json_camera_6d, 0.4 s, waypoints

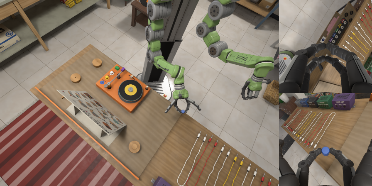R 276 117 949, 19 96 21, -95 13 28, 126, tips 18 -98 131, 18 104 128, -18 17 149, -18 -17 150. L 717 27 998, 10 73 67, -5 68 -73, 0, tips 19 7 146, 18 -6 146, -18 -6 146, -18 7 146. Base. Camera 1114, 10 -43 -90
{"right": {"position": [0.276, 0.117, 0.949], "rotation": [-0.241, 0.254, -0.937, -0.951, 0.130, 0.280], "gripper": 0.126, "thumb": [0.018, -0.098, 0.131], "index": [0.018, 0.104, 0.128], "middle": [-0.018, 0.017, 0.149], "ring": [-0.018, -0.017, 0.150]}, "left": {"position": [0.717, 0.027, 0.998], "rotation": [0.993, -0.043, -0.107, -0.049, 0.679, -0.732], "gripper": 0.000, "thumb": [0.019, 0.007, 0.146], "index": [0.018, -0.006, 0.146], "middle": [-0.018, -0.006, 0.146], "ring": [-0.018, 0.007, 0.146]}, "base": [0.000, 0.000, 0.000]}

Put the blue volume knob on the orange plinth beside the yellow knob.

{"right": {"position": [0.318, 0.117, 0.979], "rotation": [0.037, 0.194, -0.980, -0.980, 0.198, 0.002], "gripper": 0.126, "thumb": [0.018, -0.098, 0.131], "index": [0.018, 0.104, 0.127], "middle": [-0.018, 0.007, 0.147], "ring": [-0.018, -0.007, 0.147]}, "left": {"position": [0.717, 0.027, 0.998], "rotation": [0.993, -0.043, -0.107, -0.049, 0.679, -0.733], "gripper": 0.000, "thumb": [0.019, 0.005, 0.145], "index": [0.018, -0.003, 0.145], "middle": [-0.018, -0.003, 0.144], "ring": [-0.018, 0.003, 0.144]}, "base": [0.000, 0.000, 0.000]}
